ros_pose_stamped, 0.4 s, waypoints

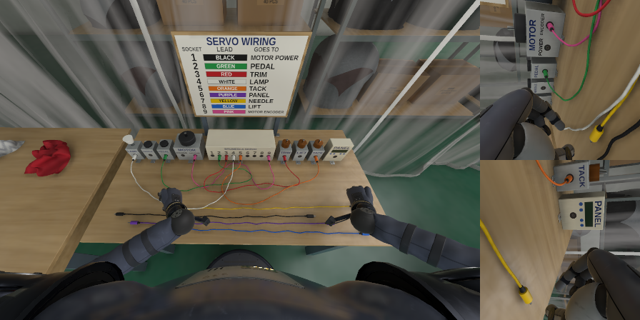R 370 -496 60, 6 -70 -71, 100 4 5, 12, tips 15 28 124, 15 65 126, 6 43 74, -10 40 66, -21 39 60. L 359 302 63, 2 71 -70, -100 -3 -5, 12, tips 15 -28 124, 15 -65 126, 7 -44 75, -10 -41 66, -21 -39 60. Base. Head 0 54. Camera 123 -1 698, 58 0 -81, 0 -100 0
right_pose: {position: {x: 0.3700, y: -0.4961, z: 0.0604}, orientation: {x: 0.648, y: 0.659, z: -0.249, w: 0.291}}
right_gripper: {position: 0.0116}
right_thumb: {thumb_x: 0.0151, thumb_y: 0.0277, thumb_z: 0.1243}
right_index: {index_x: 0.0151, index_y: 0.0654, index_z: 0.1257}
right_middle: {middle_x: 0.0059, middle_y: 0.0431, middle_z: 0.0736}
right_ring: {ring_x: -0.0096, ring_y: 0.0400, ring_z: 0.0660}
right_little: {little_x: -0.0212, little_y: 0.0393, little_z: 0.0598}
left_pose: {position: {x: 0.3593, y: 0.3018, z: 0.0632}, orientation: {x: -0.668, y: 0.636, z: 0.259, w: 0.286}}
left_gripper: {position: 0.0115}
left_thumb: {thumb_x: 0.0152, thumb_y: -0.0281, thumb_z: 0.1242}
left_index: {index_x: 0.0151, index_y: -0.0653, index_z: 0.1255}
left_middle: {middle_x: 0.0066, middle_y: -0.0439, middle_z: 0.0746}
left_ring: {ring_x: -0.0096, ring_y: -0.0407, ring_z: 0.0663}
left_little: {little_x: -0.0214, little_y: -0.0392, little_z: 0.0595}
base: {forward: 0.0000, left: 0.0000, turn_left: 0.000}
head: {pan: 0.000, tilt: 0.950}

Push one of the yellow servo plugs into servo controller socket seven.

right_pose: {position: {x: 0.3688, y: -0.5002, z: 0.0590}, orientation: {x: 0.652, y: 0.654, z: -0.250, w: 0.291}}
right_gripper: {position: 0.0117}
right_thumb: {thumb_x: 0.0153, thumb_y: 0.0269, thumb_z: 0.1242}
right_index: {index_x: 0.0149, index_y: 0.0652, index_z: 0.1256}
right_middle: {middle_x: 0.0058, middle_y: 0.0433, middle_z: 0.0738}
right_ring: {ring_x: -0.0096, ring_y: 0.0400, ring_z: 0.0654}
right_little: {little_x: -0.0210, little_y: 0.0393, little_z: 0.0598}
left_pose: {position: {x: 0.3568, y: 0.2991, z: 0.0611}, orientation: {x: -0.672, y: 0.634, z: 0.256, w: 0.284}}
left_gripper: {position: 0.0114}
left_thumb: {thumb_x: 0.0147, thumb_y: -0.0284, thumb_z: 0.1243}
left_index: {index_x: 0.0150, index_y: -0.0650, index_z: 0.1255}
left_middle: {middle_x: 0.0065, middle_y: -0.0441, middle_z: 0.0747}
left_ring: {ring_x: -0.0096, ring_y: -0.0407, ring_z: 0.0665}
left_little: {little_x: -0.0212, little_y: -0.0392, little_z: 0.0596}
